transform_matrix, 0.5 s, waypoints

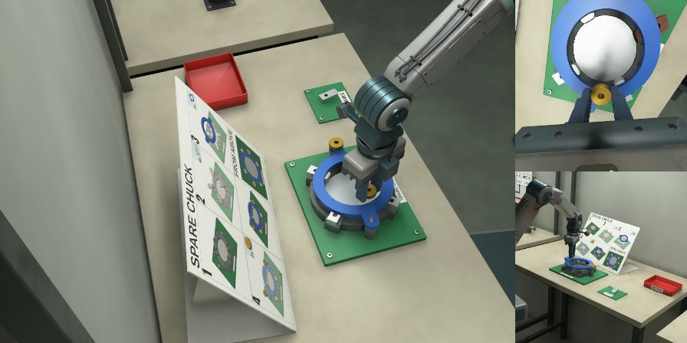R 573 110 96, 0 0 -100, -84 -55 0, 28. Base. Camera 781 741 938, 0 -64 -77, -100 8 -6
matrix: 0.550 -0.835 0.003 0.573 -0.835 -0.550 0.001 0.110 0.001 -0.003 -1.000 0.096; gripper: 0.028
base: 0.000 0.000 0.000

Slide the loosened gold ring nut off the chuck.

matrix: -0.389 -0.921 0.004 0.573 -0.921 0.389 -0.001 0.082 -0.001 -0.004 -1.000 0.092; gripper: 0.000
